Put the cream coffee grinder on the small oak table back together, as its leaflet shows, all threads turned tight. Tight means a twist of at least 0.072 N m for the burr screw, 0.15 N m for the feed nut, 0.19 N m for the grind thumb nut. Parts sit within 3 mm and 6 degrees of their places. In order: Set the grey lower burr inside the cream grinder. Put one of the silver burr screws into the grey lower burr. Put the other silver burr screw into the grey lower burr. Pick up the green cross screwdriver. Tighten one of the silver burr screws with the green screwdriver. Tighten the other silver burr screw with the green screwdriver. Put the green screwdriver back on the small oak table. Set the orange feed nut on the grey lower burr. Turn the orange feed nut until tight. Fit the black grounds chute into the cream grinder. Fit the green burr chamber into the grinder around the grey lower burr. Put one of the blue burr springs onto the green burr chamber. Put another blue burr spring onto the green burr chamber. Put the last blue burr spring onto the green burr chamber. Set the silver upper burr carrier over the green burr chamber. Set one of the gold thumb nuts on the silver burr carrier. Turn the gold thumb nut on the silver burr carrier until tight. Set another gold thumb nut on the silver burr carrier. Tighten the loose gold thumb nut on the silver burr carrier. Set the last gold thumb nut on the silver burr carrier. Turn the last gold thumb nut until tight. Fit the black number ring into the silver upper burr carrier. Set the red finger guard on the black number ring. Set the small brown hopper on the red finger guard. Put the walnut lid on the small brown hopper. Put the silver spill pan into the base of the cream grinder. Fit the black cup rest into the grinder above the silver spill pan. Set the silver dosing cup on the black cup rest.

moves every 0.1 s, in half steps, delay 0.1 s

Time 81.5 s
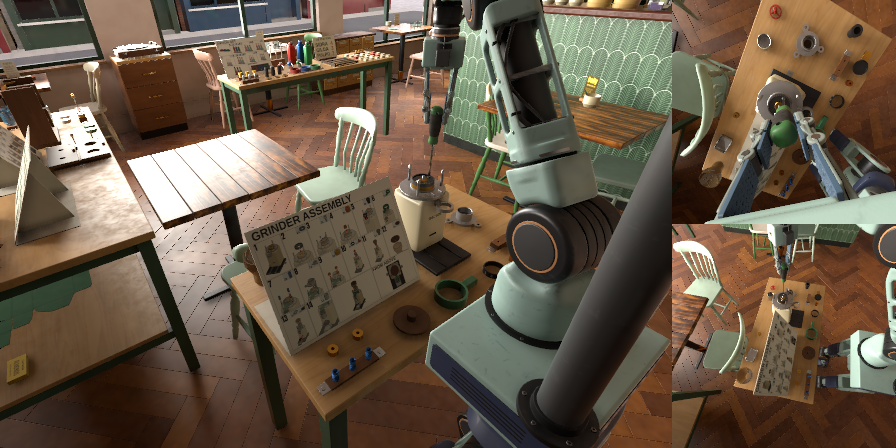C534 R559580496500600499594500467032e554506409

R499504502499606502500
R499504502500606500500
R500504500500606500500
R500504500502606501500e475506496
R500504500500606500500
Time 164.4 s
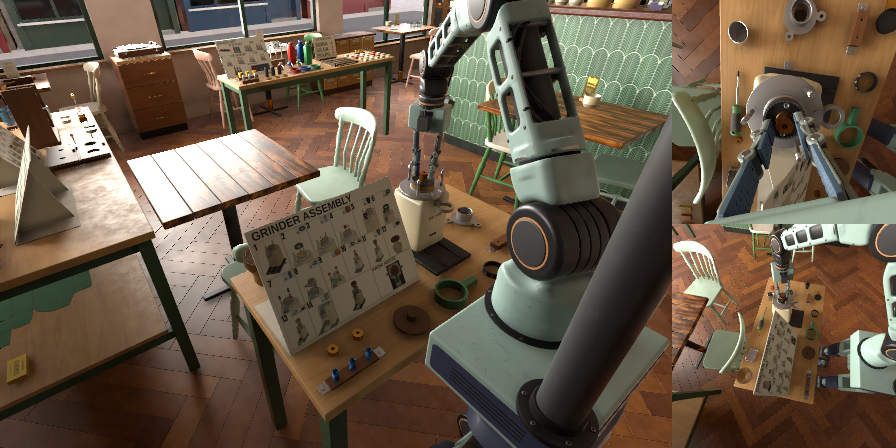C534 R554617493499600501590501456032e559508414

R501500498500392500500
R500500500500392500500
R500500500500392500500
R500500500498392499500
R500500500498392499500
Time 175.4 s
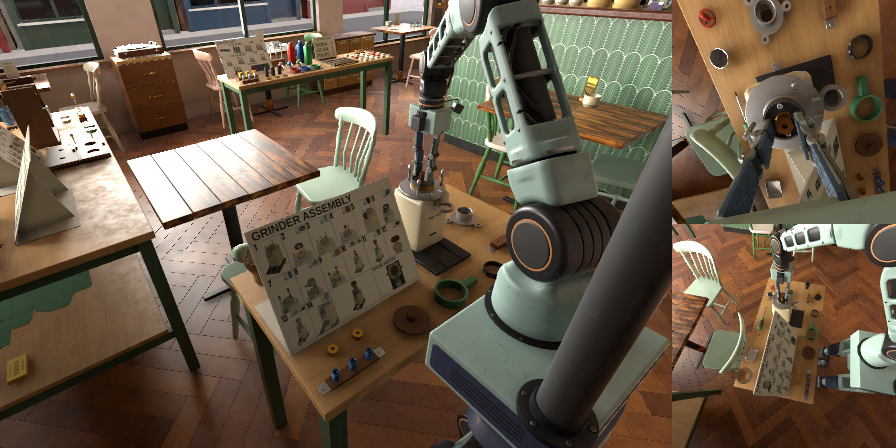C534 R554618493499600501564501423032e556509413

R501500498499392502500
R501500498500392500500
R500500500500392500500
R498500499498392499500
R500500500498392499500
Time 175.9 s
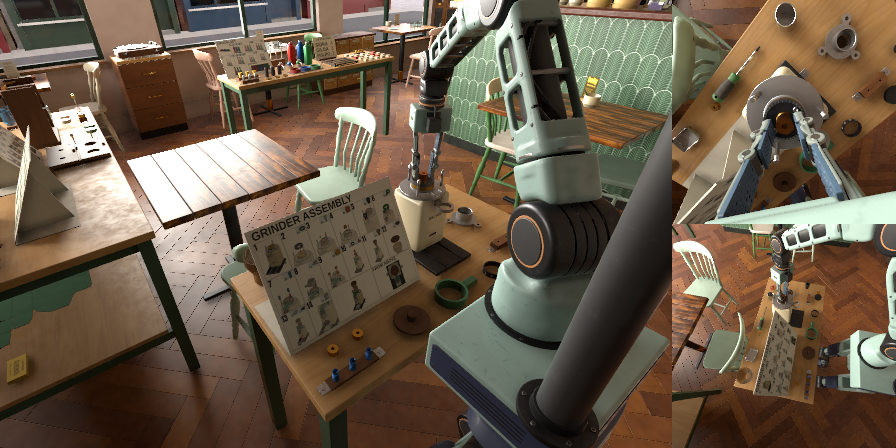C534 R554618493499600501599501517032e563508414

R500500500500392500500
R502500501500392500500
R502500501500394500500
R500502500500392500500
R500502500500392500500
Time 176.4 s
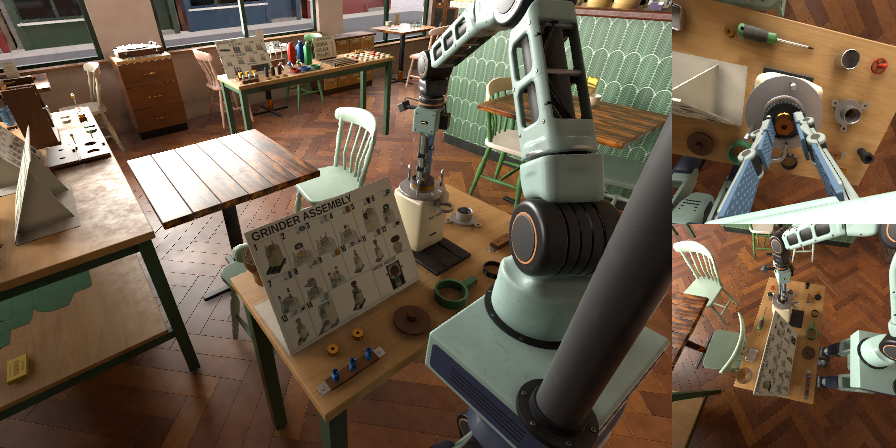C534 R554618493500600500536500593032e570509416

R500500500500392500500
R500498500500392500500
R500500500500392500500
R500502500500394500500e535510507
R500502500500402500500
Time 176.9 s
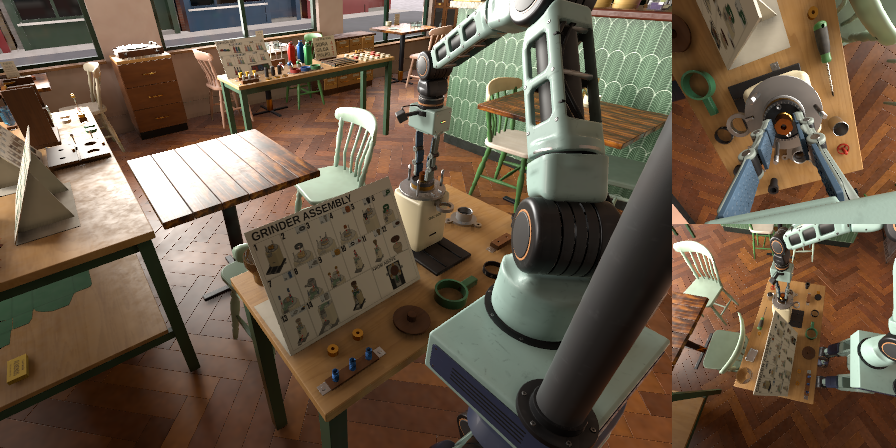C534 R554618493500600501438500579032e578510417

R502500501500420500480
R500498500500486500500
R500500500500556500500
R500500500500592500500
R498500499500604500500
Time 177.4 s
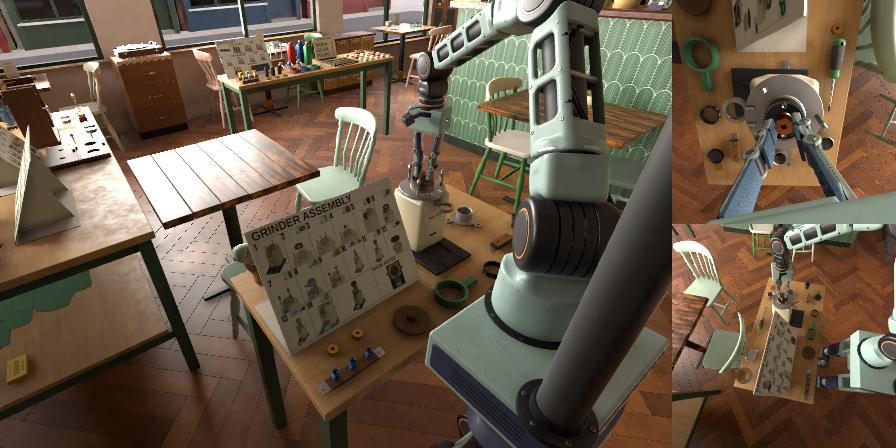C534 R554618493500600501428500569024e581511417

R498500499500608500500
R498500499500610500500
R498500499500608500500
R498500499500608500500
R498500499500608500500
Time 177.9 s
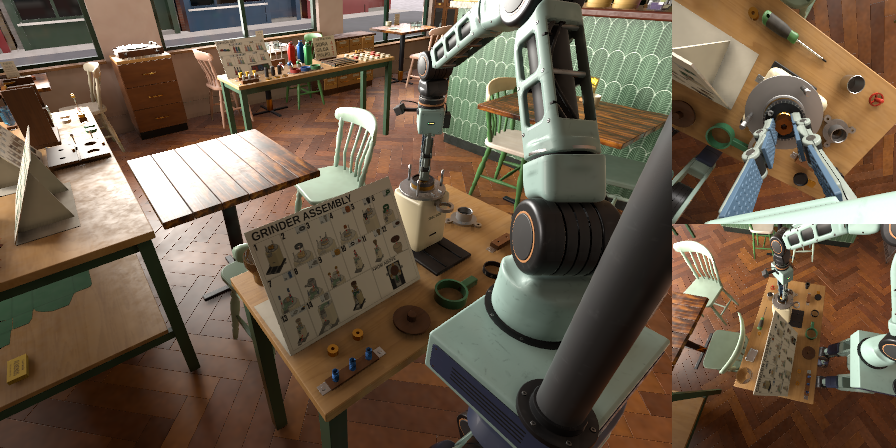C534 R554618493500600500523500597024e573509416

R498500499500608500500
R498500499500608500500
R498500499500608500500
R497500501500608500500
R497500501500608500500
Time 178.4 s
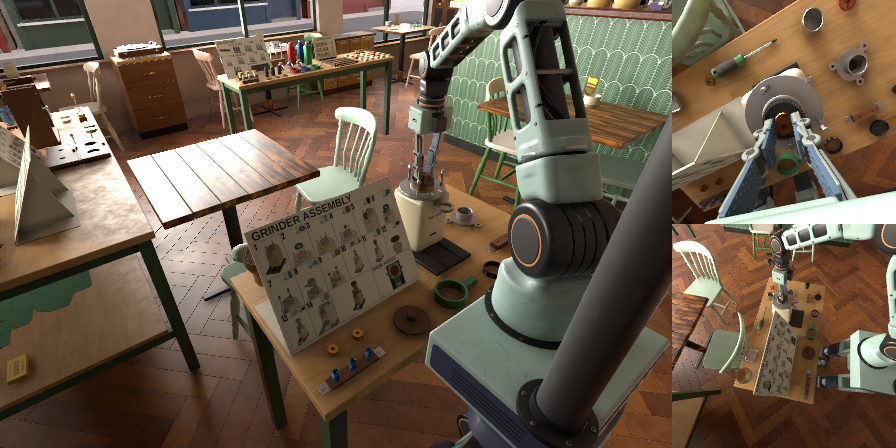C534 R554618493499600500596501530024e566509415

R497500501502606501500
R497500501500606500500
R497500501500608500500
R497500501500608500500
R497500501500608500500
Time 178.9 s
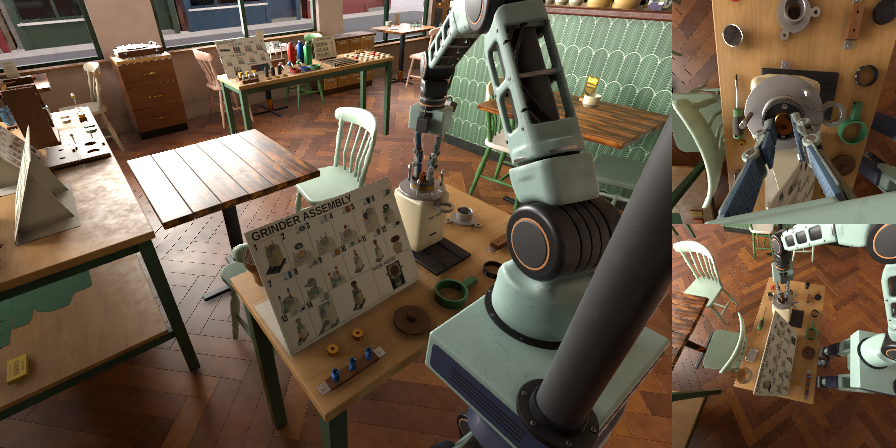C534 R554618493499600501574501433024e558509414

R497500501500608500500
R497500501500608500500
R497500501500608500500
R497500501500608500500
R499500502500606500500
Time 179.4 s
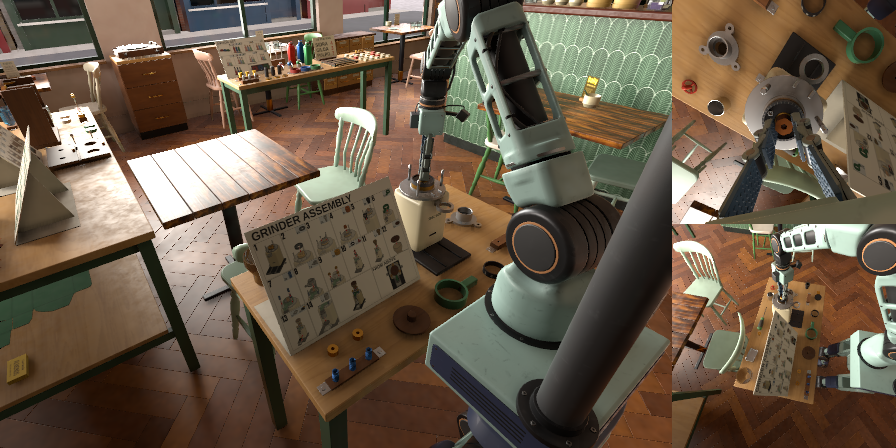C534 R554618493499600501480501402024e550510413

R499500502500600500500
R499500502500586500500e480506498
R499500502500550500500
R499500502500516500500
R499498502500502500500
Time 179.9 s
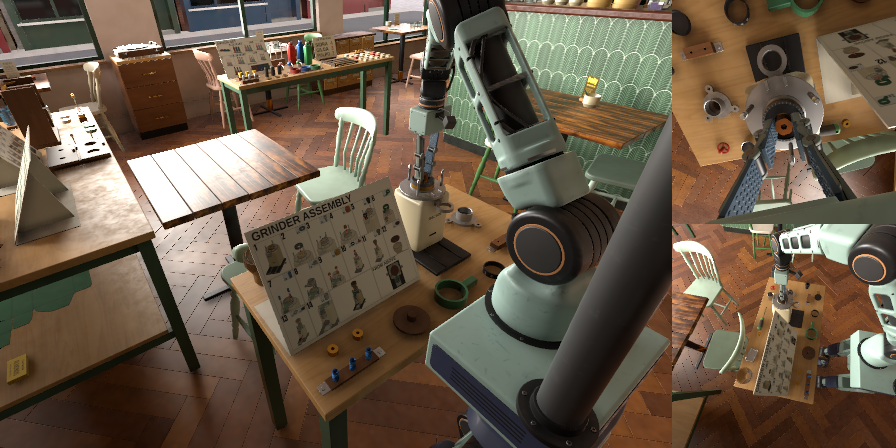C534 R554618493500600501421501439024e544512413

hold
R499500502500492500510
R499500502500462500507
R499500502500426500500
R503500499500406500500
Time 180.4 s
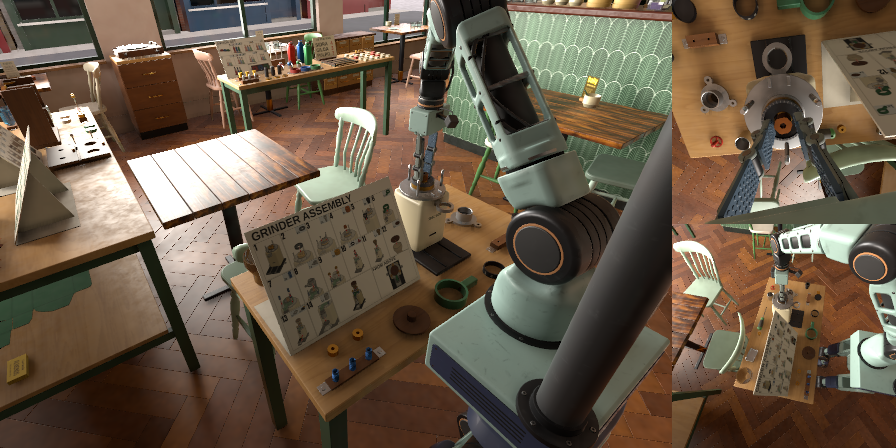C534 R554619493500600501434501425031e545512413

R501500498500396500500
R498500499500392500500
R500500500500392500500
R500500500500392500500
R500500500500392500500
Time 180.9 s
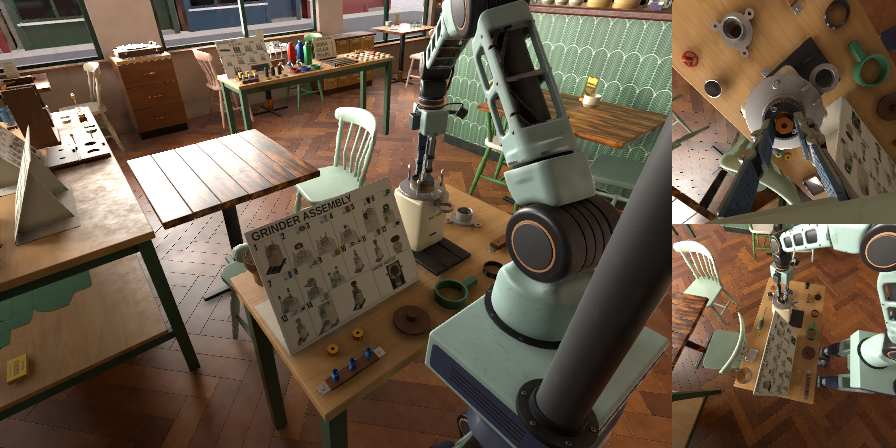C534 R554618493499600501528501404031e552510413

R500500500500392500500
R501500498500390500500
R501500498500392500500
R500500500500392500500
R500500500500392500500
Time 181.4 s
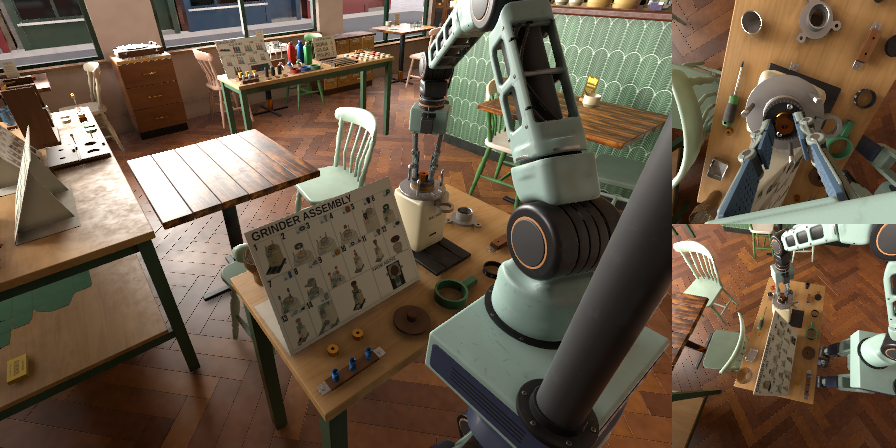C534 R554618493499600501597501475031e560508414

R500500500500392500500
R500500500500392500500
R500500500498394499500
R502500501498392499500
R502500501500392500500
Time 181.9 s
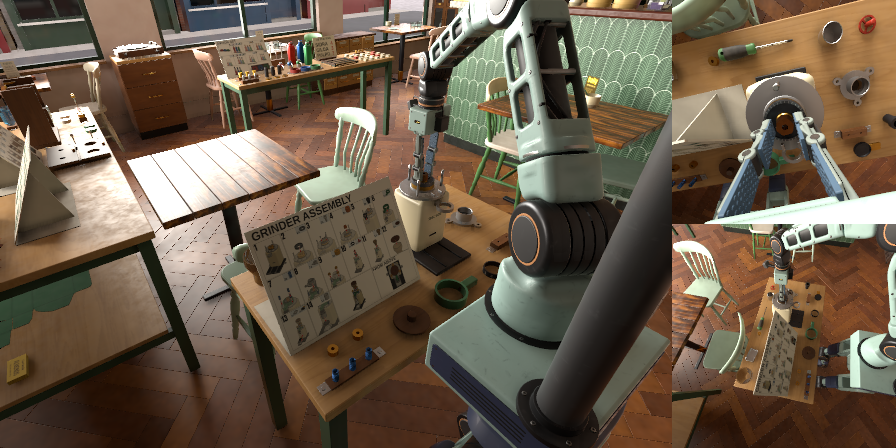C534 R554618493500600500571500570031e567509415

R501500498500392500500
R500500500500392500500
R500500500500392500500
R500500500500392500500
R500500500500392500500e534508505
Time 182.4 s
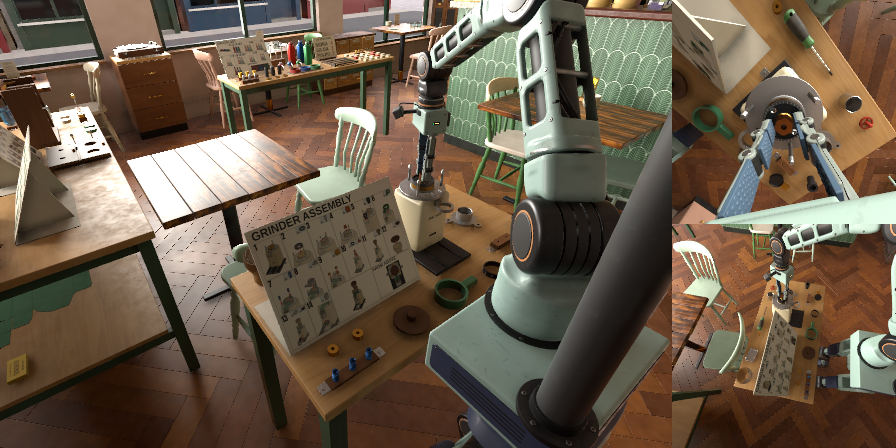C534 R554618493500600500475500597031e575510416

R499500502500394500500
R502500501500402500500
R500500500500422500481
R500502500500488500500
R500502500500556500500
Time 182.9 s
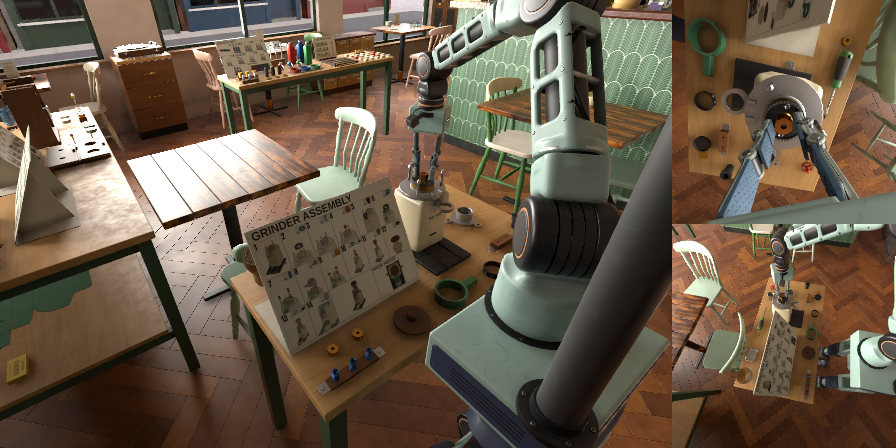C534 R554618493500600501411500546029e582511418

R498500499500592500500
R498500499500604500500
R498500499500608500500
R498500499500608500500
R498500499500608500500
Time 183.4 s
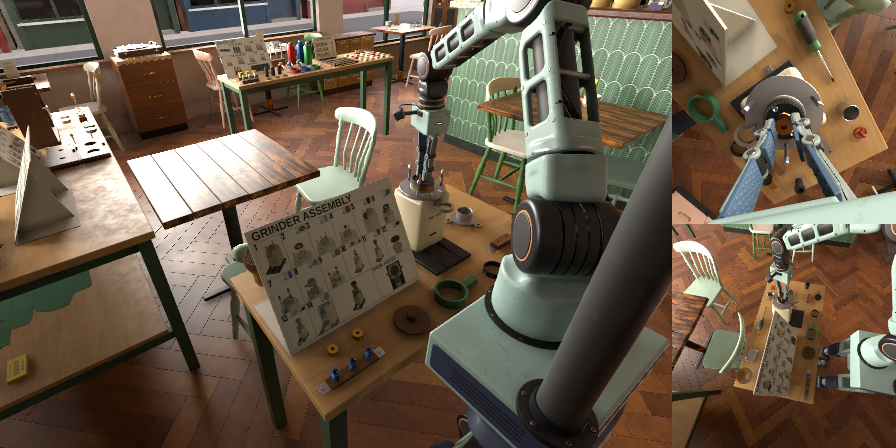C534 R554619493500600500482500598023e576510417

R498500499500608500500
R498500499500608500500
R498500499502608501500
R498500499502608501500
R497500501500608500500
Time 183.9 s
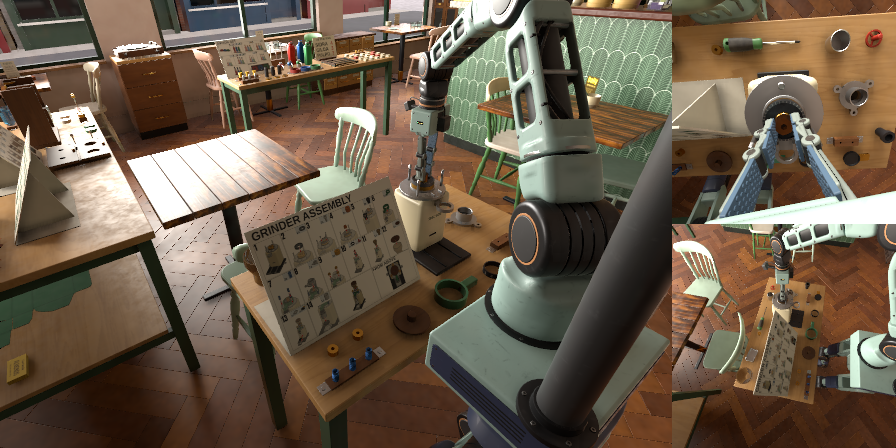C534 R554619493499600500575500566022e569509415

R497500501500610500500
R497500501500608500500
R497500501500608500500
R497500501500608500500
R497500501500608500500
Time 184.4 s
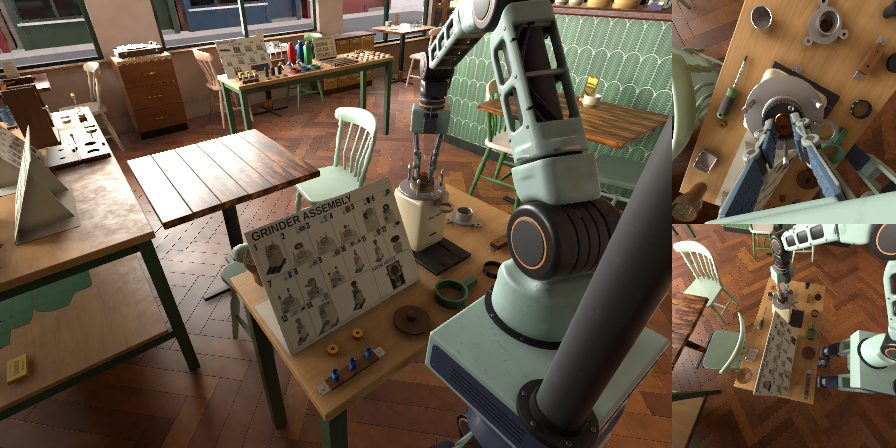C534 R554619493499600501595501469022e561509414

R497500501500608500500
R497500501500606500500
R497500501502606501500
R497500501500608500500
R497500501500610500500e476506498
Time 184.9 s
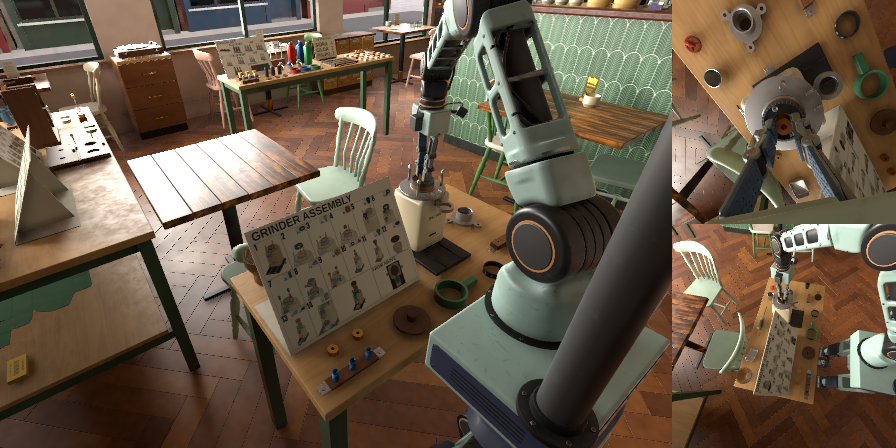C534 R554619493499600501521501402022e553510413

R499500502500608500500
R499500502500602500500
R500500500500458500500
hold
hold
